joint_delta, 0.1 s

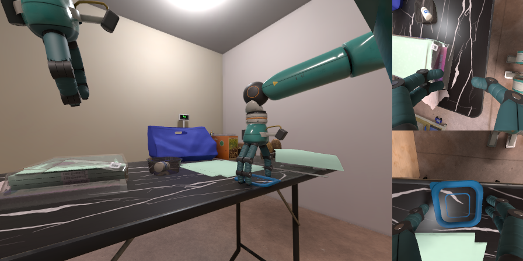R joints 71 112 -44 108 -74 77 106, 448 -458 15, -1 1 -100, -9 100 1, 109, tips 0 -64 145, 12 62 146, -12 62 147. L joints 129 46 -55 113 -93 96 -86, 472 -37 180, 33 -24 -91, -94 -1 -33, 46, tips 0 32 130, 12 -31 131, -12 -31 131. Torso joints 267. Camera 157 -50 126, 83 -56 4, -56 -83 0

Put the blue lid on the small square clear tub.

R500496501495501498497498t500502500i500500500m500500500 L500500500500500500500501t500501501i500500500m500500500
